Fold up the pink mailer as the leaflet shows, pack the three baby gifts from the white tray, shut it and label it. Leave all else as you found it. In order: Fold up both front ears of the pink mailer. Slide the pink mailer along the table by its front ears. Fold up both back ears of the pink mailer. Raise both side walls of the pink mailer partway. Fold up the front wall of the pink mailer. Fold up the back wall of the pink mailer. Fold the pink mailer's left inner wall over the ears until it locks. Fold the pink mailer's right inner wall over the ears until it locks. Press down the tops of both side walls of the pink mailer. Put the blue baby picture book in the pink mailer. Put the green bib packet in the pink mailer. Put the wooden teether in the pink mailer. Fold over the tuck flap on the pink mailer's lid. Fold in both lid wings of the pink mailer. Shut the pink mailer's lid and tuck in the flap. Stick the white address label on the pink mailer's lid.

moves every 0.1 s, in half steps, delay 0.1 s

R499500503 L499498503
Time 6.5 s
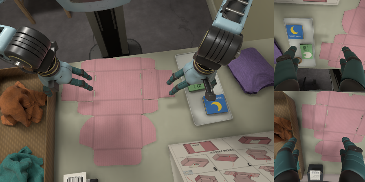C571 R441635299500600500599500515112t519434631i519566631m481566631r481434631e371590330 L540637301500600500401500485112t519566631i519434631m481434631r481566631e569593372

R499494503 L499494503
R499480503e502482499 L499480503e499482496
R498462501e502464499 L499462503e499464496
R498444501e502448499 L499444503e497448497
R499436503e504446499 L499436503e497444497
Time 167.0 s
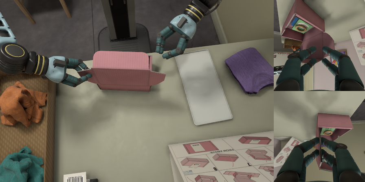C571 R450646313574567506493499600000t519495631i519507631m481507631r481494630e372600377 L521636330441557443568498427014t519515631i519485631m481485631r481515631e592585425

L531488452506546493500
L524488441503546492500
L520488436501546491500
L519488433498546490500
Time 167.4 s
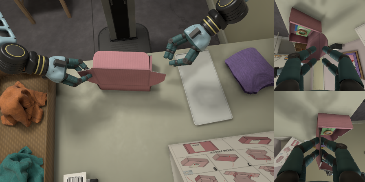C571 R450646313574567506493499600000t519495631i519507631m481507631r481494630e372600377 L527635322430561463546498411014t519515631i519485631m481485631r481515631e589588417

L518490437498542490500e423524401
L514482437498540488500e405532399
L515490449499532492500e399556411
L510500470502520495500e420548437
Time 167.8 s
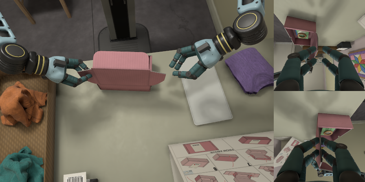C571 R450646313574567506493499600000t519495631i519507631m481507631r481494630e372600377 L530632311427565480522495403014t519515631i519485631m481485631r481515631e577591401

L508510493504508499500
hold
hold
hold
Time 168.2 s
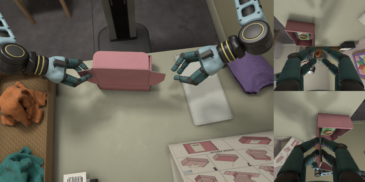C571 R450646313574567506493499600000t519495631i519507631m481507631r481494630e372601377 L531633308426566486516497401014t519515631i519485631m481485631r481515631e568598393

hold
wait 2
L497498503
hold
hold
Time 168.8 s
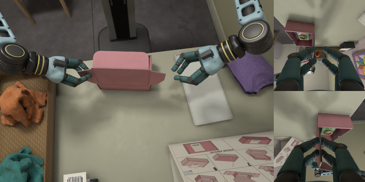C571 R450646313574567506493499600000t519495631i519507631m481507631r481494630e372601377 L531633308426566486516497401014t519515631i519485631m481485631r481515631e568598393

hold
L496502506t500501500i500499500m500499500r500501500
L482512520500496500500t500507500i500493500m500493500r500507500
L465526533498494501500
L451540534
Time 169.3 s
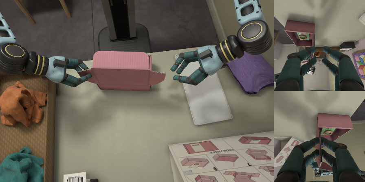C571 R450646313574567506493499600000t519495631i519507631m481507631r481494630e372601377 L530634309426566485516497401017t519517631i519483631m481483631r481516631e569598394

L442550522
L436554512
Ri501466473 L438554505
L455538505
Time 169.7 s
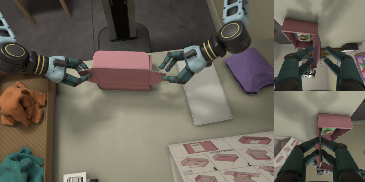C571 R450646314574567506493499600000t519495631i519507631m481507631r481494630e372601377 L521641313427566483519496402028t519522631i519478631m481478631r481522631e572603398

hold
L493504505
hold
hold
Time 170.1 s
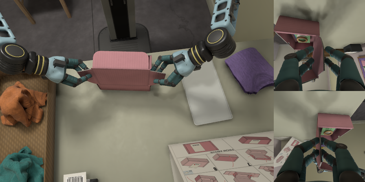C571 R450646313574567506493499600000t519495631i519507631m481506631r481494630e372601377 L515646313427566484518496402028t519522631i519478631m481478631r481522631e571606397

hold
Lt500495500i500506500m500505500r500495500
hold
Lt500495500i500506500m500505500r500495500
Lt500494500i500506500m500505500r500495500
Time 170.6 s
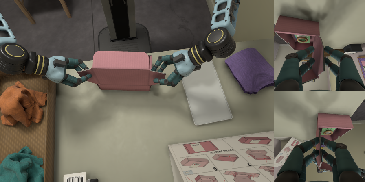C571 R450646313574567506493499600000t519495631i519507631m481506631r481494630e372601377 L516646313427566483519496402021t519518631i519481632m481481631r481519631e571606397

Lt500495500i500506500m500505500r500495500
Lt500494500i500506500m500505500r500495500
Lt500494500i500506500m500505500r500495500
Lt500494500i500506500m500505500r500495500
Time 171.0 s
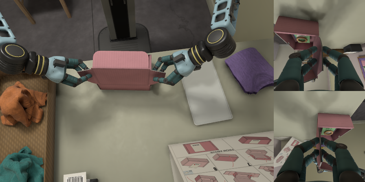C571 R450646313574567506493499600000t519495631i519507631m481507631r481494630e372601377 L516646313427566483519496402008t519512631i519488632m481486631r481513631e571606397

Lt500499500i500506500m500501500r500495500
Lr500495500
Lt500497499i500502499m500502499r500499499
Lt500488495i500514493m500515494r500488494
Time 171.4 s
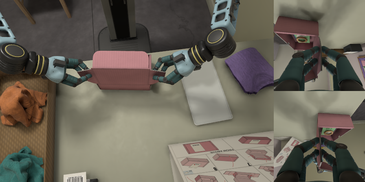C571 R450646313574567506493499600000t519495631i519507631m481506631r481494630e372601377 L516646313427566483518496402001t519510632i519493632m481488632r481508631e571606397

Rt499520489r501529481 Lt500480490i500525485m500526486r500477486
Lt500476485i500533476m500533478r500471479
R500498504498508501500 L500498504500492500500t500477486m500531479r500472480
R501498508496522500500 L500498511500482500500
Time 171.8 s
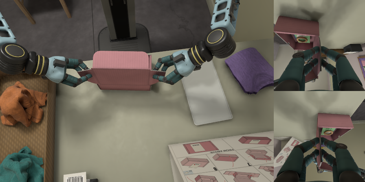C571 R450646313574567506493499600000t518495631i519507631m481506631r481494630e372601377 L516646313427566484518496402000t519507631i519494631m481491630r481505630e571606397

R503500514496536500500 L499498515500470500500t500478487i500532477m500530480
R505498518496542500500 L499498520500464500500
R505498518496544500500 L499498520501462502500e541488540
R506500515496546500500 L499498520501462502500
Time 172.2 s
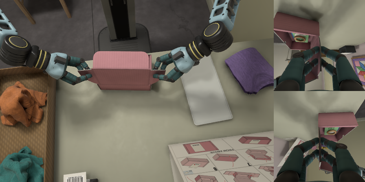C571 R450646314574567492509501600000t518494631i519507631m481506631r481494630e366600381 L516647314430566474532496405000t519507631i519494631m481492630r481504629e576606402

R508500514496546500500e473478523 L499500520501460502500
R508500514497546499500e479470517 L497500520499458503500
R508500514499544498500e484472513 L495500521499456503500
R510500513499544498500 L493500520499456503500
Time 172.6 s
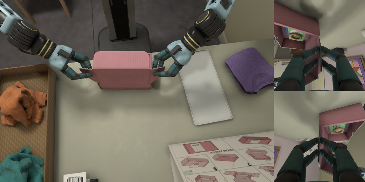C571 R451647316569567471535504594000t518494631i519506630m481506631r481494630e361596386 L516647317437566459552497415000t519507631i519494631m481492630r481505629e582603409

R511500513501544497500 L493500520501454502500
R513500512501544497500 L491500521501454502500
R513500510500544496500 L490500519501454504500
R514500508501544497500 L488500518500454504500
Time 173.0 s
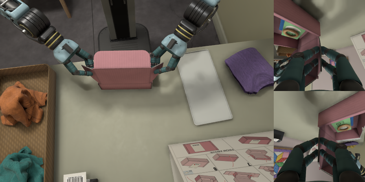C571 R453647318560566455557504582000t518494631i519506630m481506631r481494630e359594387 L515647319450565444573497431000t519507631i519494631m481492630r481505629e585600413

R516500507499546498500 L487500516499454503500
R515500505499546498500 L486500514499452503500
R517500504499546496500 L485500512499452503500
R517500504500546496500 L485500512499452503500
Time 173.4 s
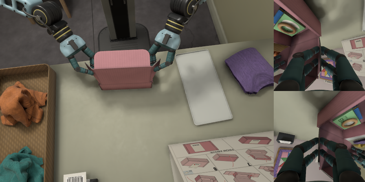C571 R454647319548565441576503565000t518494631i519506630m481506631r481494630e361597386 L513647322465565432588498453000t519507631i519494631m481492630r481505629e585602414

R519500504501546497500 L485498512499452503500
R519500504501546497500 L485498510499452503500
R519500504499544498500t500522488i500468475 L487498510501452502500
R519500504499544498500 L484500508501454502500
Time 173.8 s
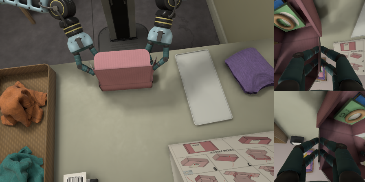C571 R457647319532564431590502543000t518494631i519506630m481506631r481494630e367602381 L512647324484564425598499478000t519507630i519494631m481492630r481505630e582607411

R519500504499544498500e562516461 L484500508501454502500
R520500503501546497500 L484500508498454501500
R519500504499544498500 L484500508496454501500
R517500506495540498500 L485502510494458500500
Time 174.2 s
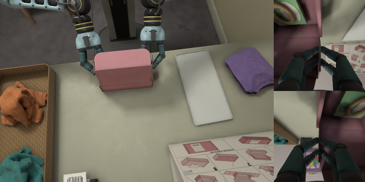C571 R459647319514564424598500519000t518494631i519506630m481506631r481494630e377605376 L510647325503564423600500504000t519507630i519494631m481492630r481505630e575611404

R513506510486532497500 L486506514487466501500e458520474
R507512519476520494500 L491512521476478499500
R501518525466510494500 L493518526466488496500
R499522530460504496500 L494522530459494494500
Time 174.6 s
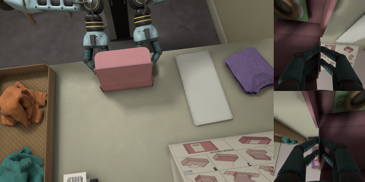C571 R461647320501558419600499500000t518494631i519506630m481506631r481494630e385608372 L508647326519558421597502525000t519507630i519494631m481492630r481505630e568615399

R496526529455502496500 L494524530455498496500
R498528529455502496500 L496528529453500495500
R497530527455500494500 L497530527453500495500
R497532525454500497500 L497532525453500495500
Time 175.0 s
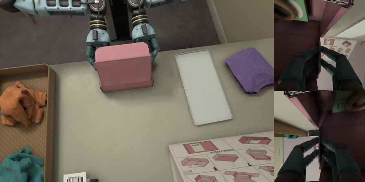C571 R461650324501537407600495499000t518494631i519506630m481506631r481494630e386614375 L507650330522537410596506526000t519507630i519494631m481492630r481505630e567620403

R496534523454500497500e521536511 L496532523455500494500
R498536522454500497500e530538510 L497534520455500494500t500479488i500533476
R498530518462500496500e529532508 L498528518462500496500
L498518511475500497500
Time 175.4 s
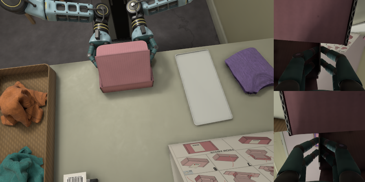C571 R460655328502511401600492501000t518494631i519506630m481506631r481494630e389621377 L507655334523511403597509524000t519507630i519494631m481492630r481505630e565626405

R500510506
hold
hold
hold
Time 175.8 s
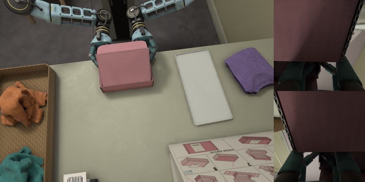C571 R460657329502500400599490502000t518494631i519506630m481506631r481494630e391623377 L507657335523500403597511523000t519507630i519494631m481492630r481505630e563629406

Lt500489495i500518490m500516492r500485492
Lt500500499i500501500m500499500r500499500
Lt500502500i500498500m500498500r500502500
Lt500504500i500496500m500496500r500504500
Lt500509500i500487499m500490500r500510500
Lt500510499r500512500
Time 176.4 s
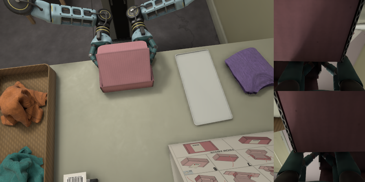C571 R461657329502500400599490502000t518494631i519506630m481506631r481494630e391623377 L507657335523500403597510523004t519512631i519491631m481489630r481509630e563629406

Lt500509499i500491499m500494500r500510500
Lt500505500i500497500r500505500
L500500522500504496500t500500501
L498500556501516487500r500500501e527488513
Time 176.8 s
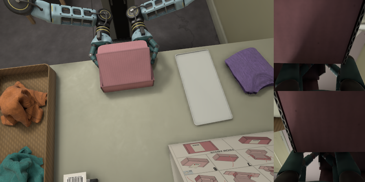C571 R461657329502500400599490502000t518494631i519506630m481506631r481494630e391623377 L507657335523500403597510523024t519522631i519481631m481482631r481519630e563629406

L492498589504522483500e537486522
L485492605507520484500t500499500e530492523
Rt501522487i500468476r500529479 L474486604510512492500m500499501e514504518
L466480595514506497500
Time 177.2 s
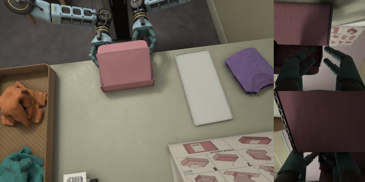C571 R461657329502500400599490502000t518494631i519506630m481506631r481494630e391623377 L504657349513502401599502513022t519520631i519481631m481482631r481519631e568627409

L458468570522502500500
L455452534533500502500
L453438505539500502500
L451432489544500502500
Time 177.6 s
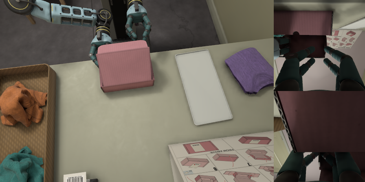C571 R461657329502500400599490502000t519494631i519506630m481506631r481494630e391623377 L498651359511516402599500511022t519520631i519481631m481480631r481519631e567629410

L451430485545500504500
L452432482545500504500e449490451
L455440479545500504500
L460452475546502503500
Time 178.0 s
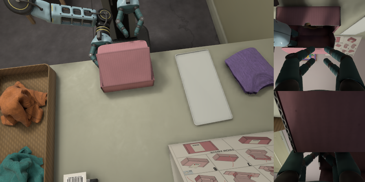C571 R461657329502500400599490502000t519494631i519506630m481506631r481494630e391623377 L490641356511541410599500512022t519520631i519481631m481480631r481519631e560628403

L463466471546502503500
L466476468547502505500
L469482465545500506500
L470486462545500506500
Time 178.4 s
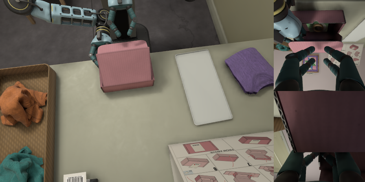C571 R461657329502500400599490502000t519494631i519506630m481506631r481494630e391623377 L484636351509564424599500511022t519520631i519481631m481480631r481519631e551627396

L472488461545500504500e450478470
L472488461546500503500e456464464
L472488461546500503500e461450461
L473490463545502506500e464446462
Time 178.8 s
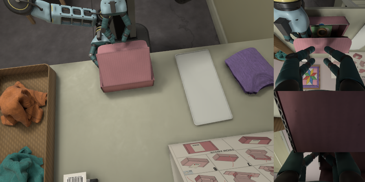C571 R461657329502500400599490502000t519494631i519506630m481506631r481494630e391623377 L479634345507583444599500512022t519520631i519481631m481480631r481519631e543624391

L476492466545502506500e468444467
L480496469545500506500e469446471
L481500473545500504500e468446474
L484502476545500504500e470446477
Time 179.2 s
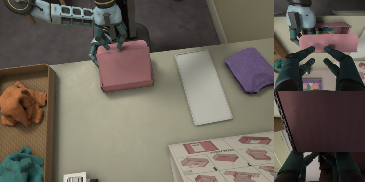C571 R461657329502500400599490502000t519494631i519506630m481506631r481494630e391623377 L475634339504595468599500511022t519520631i519481631m481480631r481519631e537614385

L487506477543500505500e469448480
L488508479541500506500e470450484
L490516485534500504500e474460489
L494524490523500504500e486472492
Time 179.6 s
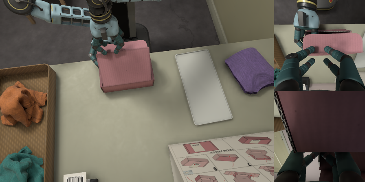C571 R461657329502500400599490502000t519494631i519506630m481506631r481494630e391623377 L472635335501600493599500511022t519520631i519481631m481480631r481519631e532606381

L498524494513500501500e494480496
hold
hold
hold
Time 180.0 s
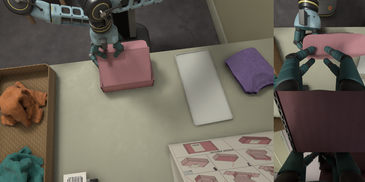C571 R461657329502500400599490502000t519494631i519506630m481506631r481494630e391623377 L472639334500600502599500511022t519520631i519481631m481480631r481519631e530601380

L501500502
hold
Rt500517491i500475484m500475485r500523486
Rt500506497i500491495m500491496r500508496
Rt500499500i500501500m500501500r500499500
Rt500497500i500503500m500503500r500497500
Rt500495500i500505500m500504500r500495500
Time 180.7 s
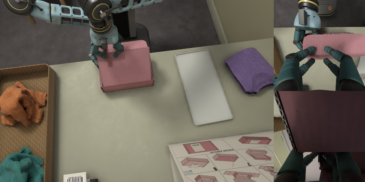C571 R461657329502501400599490502000t518492632i519508631m481509632r481492630e391623377 L472639334500600502599500511022t519520631i519481631m481480631r481519631e530601380

Rt500490499i500510500m500509499r500490500
Rt500491499i500507501m500509499r500492501
Rt500494499m500506499 Lt500499500
R498498507498500501500t500499500i500502500m500502500
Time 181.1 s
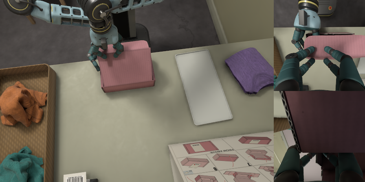C571 R460657329502501400599490502017t518482631i519516631m481517631r481484631e391623377 L472639334500600502599500511022t519520631i519481631m481480631r481519631e530601380

R494498539498494505500t500501500i500501500m500499500 Lt499499500m500501499
R488498573498488511500t500502500
R481498595499482515500
R472498594502480516500
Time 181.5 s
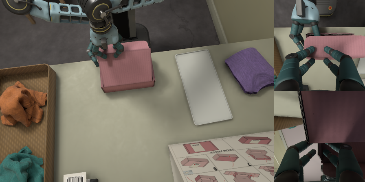C571 R459657336506500400600494506018t518482631i519517631m481517631r481483631e389623378 L472639334500600502599500511022t518519631i519481631m481481631r481519631e530601380

R452496564513478512500
R433494526524476508500
R426490492533474502500
R432488473536476499500
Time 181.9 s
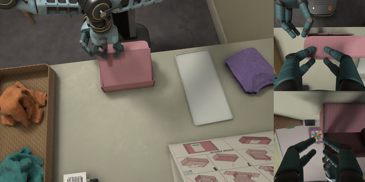C571 R451657345519510402598499519017t518483631i519517631m481517631r481483631e377619381 L472639334500600502599500511021t518519631i519481631m481481631r481519631e530601380

R451488457539476496500 Lt501500500m500500501
R471488447539476496500
R486488437540476493500
R496488433540476493500 Lm500499500
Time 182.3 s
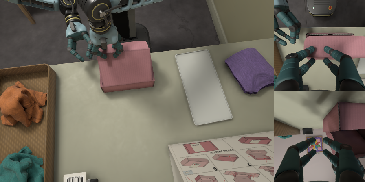C571 R443656338532531410595493532017t518483631i519517631m481517631r481483631e360604389 L472639334500600502599500511021t519519631i519481631m481481631r481519631e530601380

R499486430541478490500e479440512
R500488429541478490500e495444498
R502488428541476490500e508440482
R506494431539476491500
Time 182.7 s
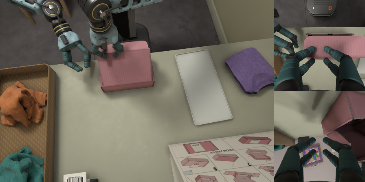C571 R443655326545549425589480540017t518483631i519517631m481517631r481483631e355594392 L472639334500600502599500511021t519519631i519481631m481481631r481519631e530601380

R510498432540476487500 Lt499501500
R514502432539478485500
R520506430538482483500
R521510427536484482500e609424421
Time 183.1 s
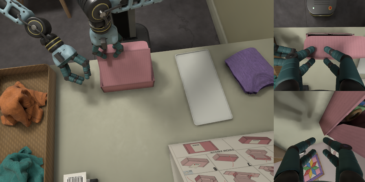C571 R445656315558560445581464546017t518483631i519517631m481517631r481483631e360583386 L472639334500600502599500511022t518519631i519481631m481481631r481519631e530601380

R524516429536484482500e608466426
R526522434538482481500e599508436
R531530441540482482500e592548443
R535532446538482483500e586578452
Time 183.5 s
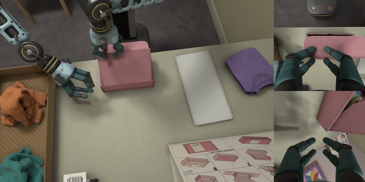C571 R450659303569563465572446544017t518483631i519517631m481517631r481483631e378575374 L472639334500600502599500511022t518519631i519481631m481481631r481519631e530601380

R553532465534488487500e581582460 Lr500500499
R572534487529492493500e575576473 L501502504498500501500e497502499
R589534508525498497500e566562481 L502506512490500502500e517502500
R595532523522500500500e558550488 L501510519481498501500t501500500e535498501
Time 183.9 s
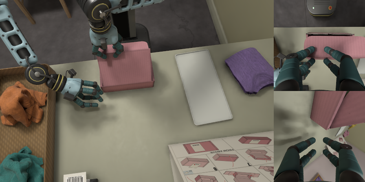C571 R459665297575564484565433536017t518483631i519517631m481517631r481483631e392587367 L472639334500600501599500511022t518519631i519481631m481481631r481519631e530602380

R575526533520500501500e537534496 L501516525476498499500
R551516538516500502500e516520498 L501518525473498497500
R524506529511500500500 L500520523471498496500r500500501
L500522522468498495500
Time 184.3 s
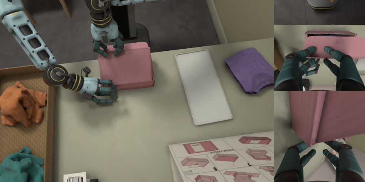C571 R471669303575566491565430529017t518483631i519517631m481517631r481483631e399593366 L472641337501599487599500512022t519519631i519481631m481481631r481519630e536602381

R502498506 L498520518464500497500
L500522517460500496500t499500500
L499520515457500495500i500499501
L501522514455500496500i500498501
